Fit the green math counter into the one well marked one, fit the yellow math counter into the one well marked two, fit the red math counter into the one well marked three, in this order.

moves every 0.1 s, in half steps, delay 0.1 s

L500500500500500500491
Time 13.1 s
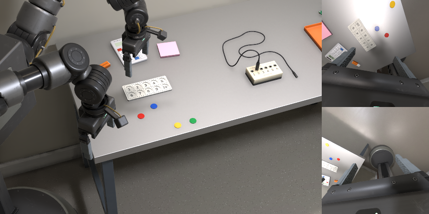C548 R460784471500600500457500410110e405705435 L481810573500600500457500410110e446717620

L508504496
L523512490500500500482
L540522480
L555534474500500500491
L569542469
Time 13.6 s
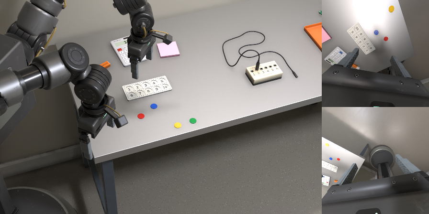C548 R460784471500600500457500410110e405705436 L487814571500600500457500410085e451718616

L578546464500500500491
L584550463
L581552464498500499490
L580554465e561544446
L580556465500500497491e558548444
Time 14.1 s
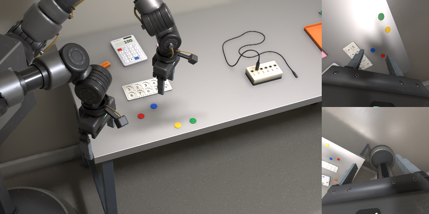C548 R460784471500600500457500410110e405705436 L509828561499600500457500410064e470726598

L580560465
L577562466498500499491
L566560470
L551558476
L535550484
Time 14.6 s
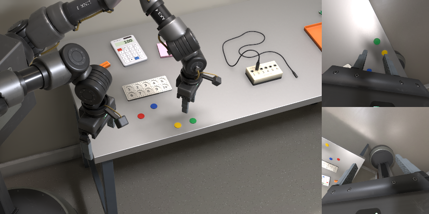C548 R460784471500600500457500410110e405705436 L527844553499600500457500410046e483739582

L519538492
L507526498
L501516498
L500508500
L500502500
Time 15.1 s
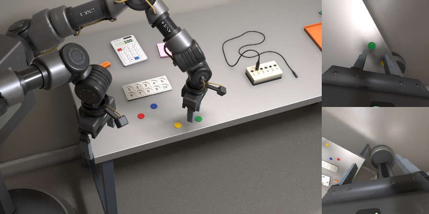C548 R460784471500600500457500410110e405705436 L530850551499600500457500410046e485744580

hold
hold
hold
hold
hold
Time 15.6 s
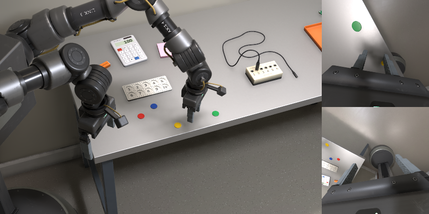C548 R460784471500600500457500410110e405705436 L530851551500600500457500410046e485744580

hold
L493488502
L485474506
L470462513
L457458520
L442456526
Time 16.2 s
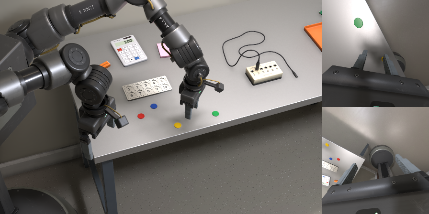C548 R460784471500600500457500410110e405705436 L525845553500600500457500410046e482738586

L437460530
L448466525
L465474516
L481484508
L492492501
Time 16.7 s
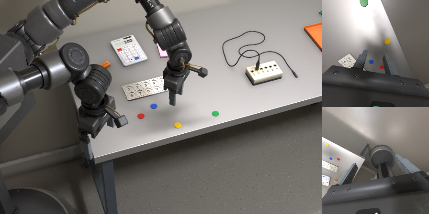C548 R460784471500600500457500410110e405705436 L513836559500600500457500410046e475731596

hold
hold
hold
L517500501500500497500
L536502500498500493500
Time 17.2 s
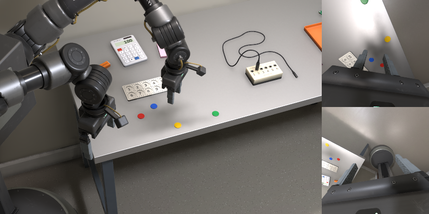C548 R460784471500600500457500410110e405705436 L513836559500600500457500410046e474731596

L557504501496500492500
L573506500496500489500
L588510500494500488500
L594516499494500485500
L596522500494500485500
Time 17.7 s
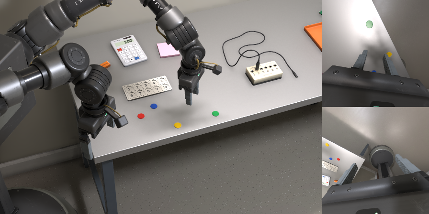C548 R460784471500600500457500410110e405705436 L533838559509599495457500410046e479737591

L593528501494500485500
L577534498494500485500
L558538499494500485500
L536536500495500486500
L516530499496500489500
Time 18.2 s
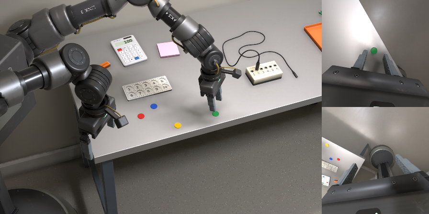C548 R460784471500600500457500410110e405705436 L550846559520598490457500410046e484746587

L503520500
L500512500
hold
L498504499
hold
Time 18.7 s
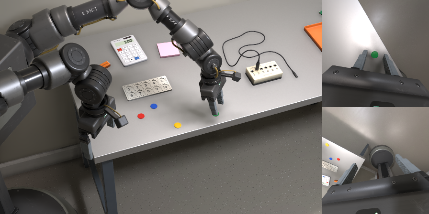C548 R460784471500600500457500410110e405705436 L551850559523597489457500410046e485750589

hold
L500498500
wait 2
L500516500500500500495
L498530499500500500487
L498532499e507516490
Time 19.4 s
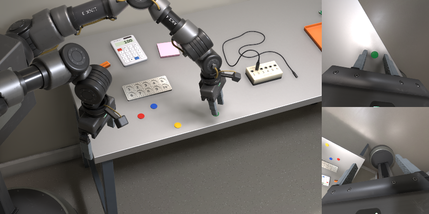C548 R460784471500600500457500410110e405705436 L551852559523597489457500410034e485752588

L501522498e507506485
L500512500e503500490
L500504500e501500496
Le500498497
L500500500
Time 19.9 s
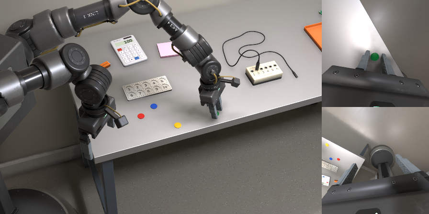C548 R460784471500600500457500410110e405705436 L551856559523597489457500410033e486752586

hold
L498500499500500500488
hold
hold
hold
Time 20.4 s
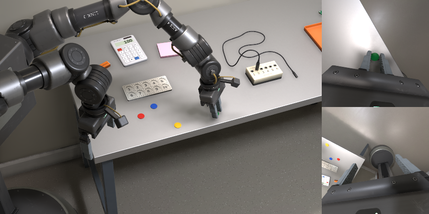C548 R460784471500600500457500410110e405705436 L551856559523597489457500410024e486752586

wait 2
L495488504
L486478505
L466470512
L447466520
L424468527
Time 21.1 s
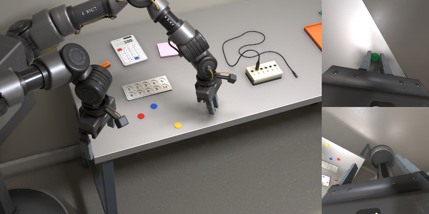C548 R460784471500600500457500410110e405705436 L545851561524597489457500410024e483746592

L410474532
L402480536
L402484536
L400488535
L400490535e447488570
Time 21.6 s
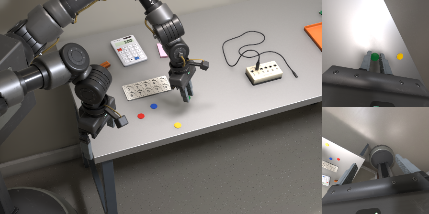C548 R460784471500600500457500410110e405705436 L521846570524596489457500410024e470739612

L399492536e442496572
L399496536e441504571
L401498537e438514571
L401500537e435518569
L402504536e436524564
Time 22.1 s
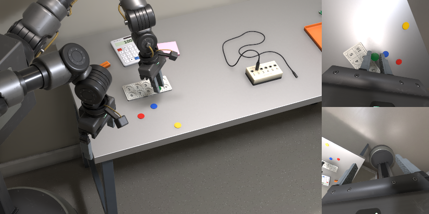C548 R460784471500600500457500410110e405705436 L495844580524596488457500410024e454741631

L402510536e436518554
L414514530
L431518525
L454522518
L476522509
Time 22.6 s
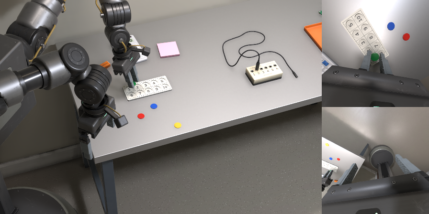C548 R460784471500600500457500410110e405705436 L475848587523597489457500410024e442744641

L489520504
L498514503
hold
L500502500
hold
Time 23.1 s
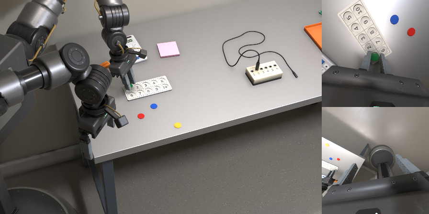C548 R460784471500600500457500410110e405705436 L474851587523597489457500410024e442747642

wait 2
L498506499
L497514500
L497516500
L500512500
L500506500
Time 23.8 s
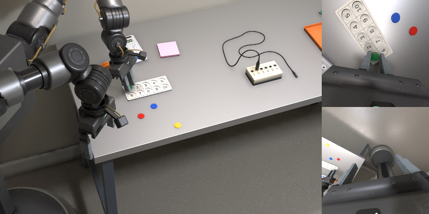C548 R460784471500600500457500410110e405705436 L474854587523597489457500410024e442750643

L500502500500500500510
L500500500500500500507
hold
hold
hold
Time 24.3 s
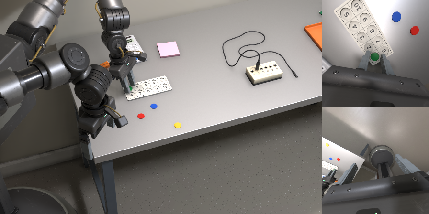C548 R460784471500600500457500410110e405705436 L474855587523597489457500410031e443750643

hold
L502488497
L507478490
L523470477502500504503
L538468464504500508504e547492471
L551472453504500508500e567474445
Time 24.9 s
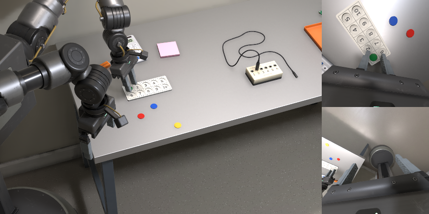C548 R460784471500600500457500410110e405705436 L477850584522597489457500410032e447749639

L556478447504500508500
L562482439504500508500
L568486431504500508500
L572492426503500510505
L574496426503500510500
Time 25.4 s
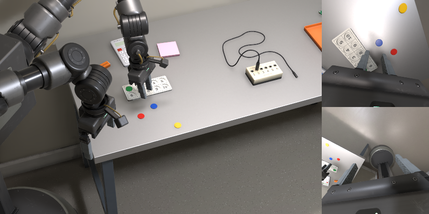C548 R460784471500600500457500410110e405705436 L493845569514599494457500410040e467736615

L575500429504500511500
L575504429506500509500
L568510434504502508504
L558514444504502508500e539526426
L542518459504500508500e530534450
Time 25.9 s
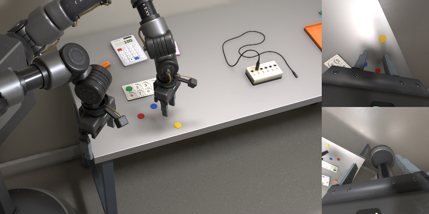C548 R460784471500600500457500410110e405705436 L511847551504600498457500410044e480737588

L525522477502500507500
L512520491502500504500
L504514498
L500508500500500500503
hold
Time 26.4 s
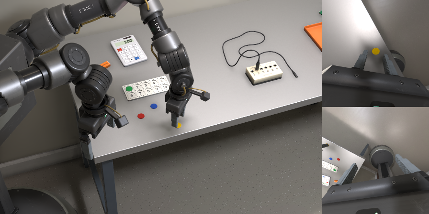C548 R460784471500600500457500410110e405705436 L516851546500600500457500410044e484742583

hold
L500500500
hold
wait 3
L498512499500500500494
L498524496500500500486
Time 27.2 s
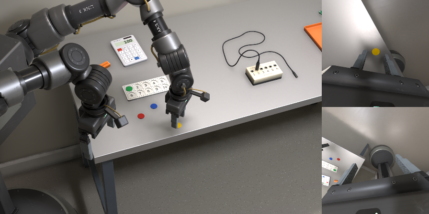C548 R460784471500600500457500410110e405705436 L516853546500600500457500410042e484743583

L500526497
L501520498
L500512500
hold
hold
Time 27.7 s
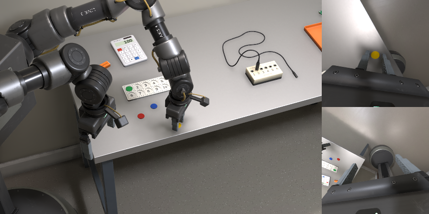C548 R460784471500600500457500410110e405705436 L516857546500600500457500410033e485746582

L500500500500500500488
L500500500
hold
hold
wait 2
L496488502
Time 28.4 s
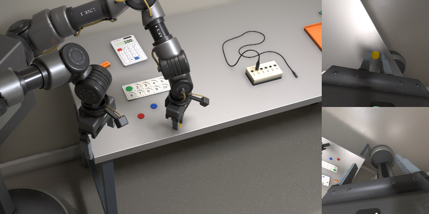C548 R460784471500600500457500410110e405705436 L516857546500600500457500410024e485746582

L491478508
L479468524
L467464540
L453464558
L444470570
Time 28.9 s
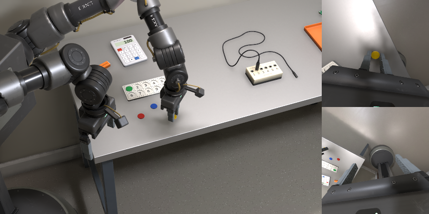C548 R460784471500600500457500410110e405705436 L510849554500600500457500410024e480740592

L438478578
L436486580
L435492579
L435494579
L435500581
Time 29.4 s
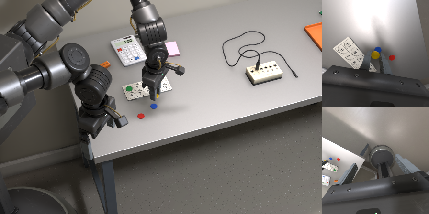C548 R460784471500600500457500410110e405705436 L493846574500600500457500410024e467739616

L436506580
L443514567
L455520556
L470524535
L487524517
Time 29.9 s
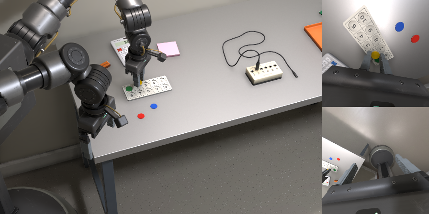C548 R460784471500600500457500410110e405705436 L481850590500600499457499410024e453748635

L495520506
L499512502
L500506500
hold
hold
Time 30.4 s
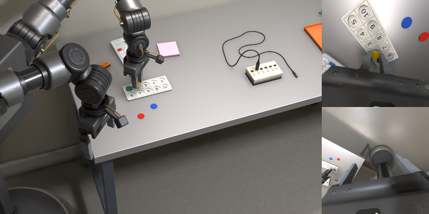C548 R460784471500600500457500410110e405705436 L480853591500600500457500410024e454750635

hold
L501506498
L501512498
L500512500
L500510500
hold
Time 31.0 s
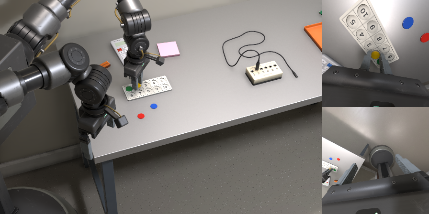C548 R460784471500600500457500410110e405705436 L480855591500600500457500410024e455751634

L500502500500500500510
L500500500500500500507
hold
hold
hold
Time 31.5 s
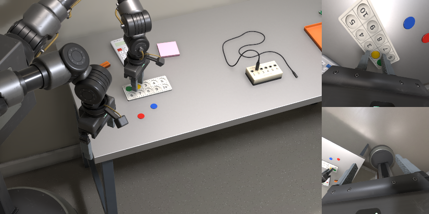C548 R460784471500600500457500410110e405705436 L480855591500600500457500410031e455751634

hold
L500488497
L500476490500500500503
L502464474
L505460454500500500505
L508464430
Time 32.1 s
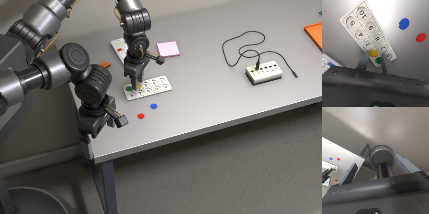C548 R460784471500600500457500410110e405705436 L481850587500600500457500410037e457745630

L510474412500500500503
L511486403
L511496403500500500503
L508508413
L506516429497500500503
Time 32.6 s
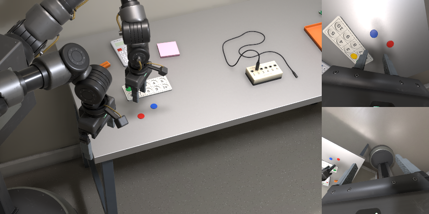C548 R460784471500600500457500410110e405705436 L483846567500600501457501410043e469736612

L504522455
L503524480
L502520494
L501512498
L500506500
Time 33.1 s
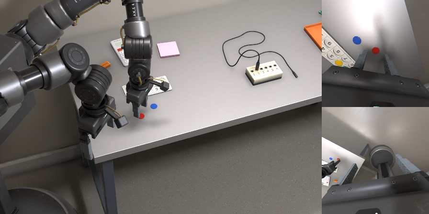C548 R460784471500600500457500410110e405705436 L484851556500600500457500410046e476738600

hold
hold
hold
L501514498500500500495
L500526497500500500487
L500526497
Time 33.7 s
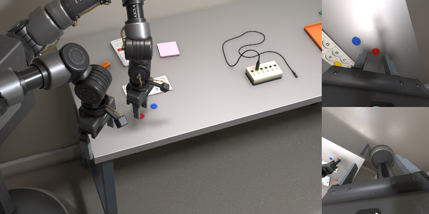C548 R460784471500600500457500410110e405705436 L484854556500600500457500410046e478740599

L500518500
L500510500
hold
hold
L500500500500500500488
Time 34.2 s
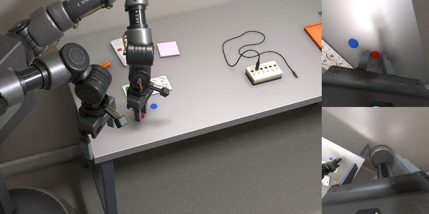C548 R460784471500600500457500410110e405705436 L484857556500600500457500410033e479742598

hold
hold
hold
hold
L500500500500500500497
L500500500500500500497
L500500500500500500497
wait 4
L500488503
L500474510
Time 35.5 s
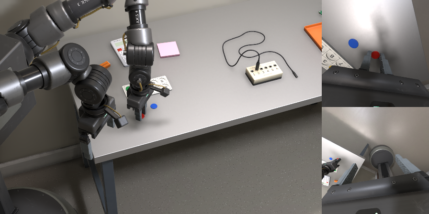C548 R460784471500600500457500410110e405705436 L484857556500600500457500410024e478742599

L501462528
L502458550
L507460576
L508468594
L508484604e435524599
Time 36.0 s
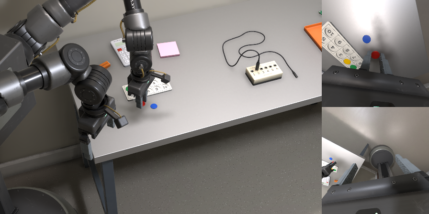C548 R460784471500600500457500410110e405705436 L485848566500600499457499410024e470738611

L510496606
L507510593
L506520575
L504526548
L503526525
